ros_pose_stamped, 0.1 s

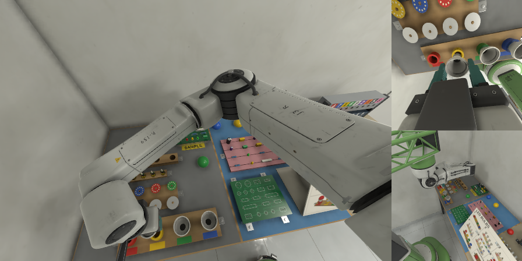R 619 242 125, 0 0 -100, -40 -91 0, 53. Base. Camera 506 153 616, 53 -35 -77, -55 -83 0
pose: {position: {x: 0.6194, y: 0.2419, z: 0.1248}, orientation: {x: -0.978, y: 0.207, z: -0.001, w: 0.000}}
gripper: {position: 0.0529}
base: {forward: 0.0000, left: 0.0000, turn_left: 0.000}

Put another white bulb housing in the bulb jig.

pose: {position: {x: 0.6105, y: 0.2432, z: 0.1200}, orientation: {x: -0.978, y: 0.207, z: 0.001, w: 0.000}}
gripper: {position: 0.0500}
